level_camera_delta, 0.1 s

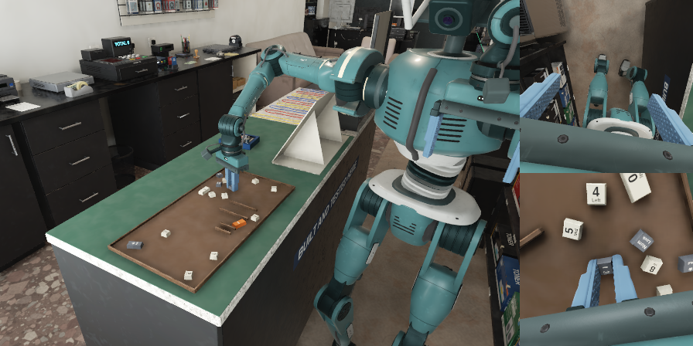R -79 572 967, 0 100 0, -68 0 73, 17. L 340 238 495, 0 100 0, -72 0 70, 110. Base. Camera 1440, 1 48 88, 100 -2 0

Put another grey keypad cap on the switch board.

R500497501500500500491 L500500500 B500500500
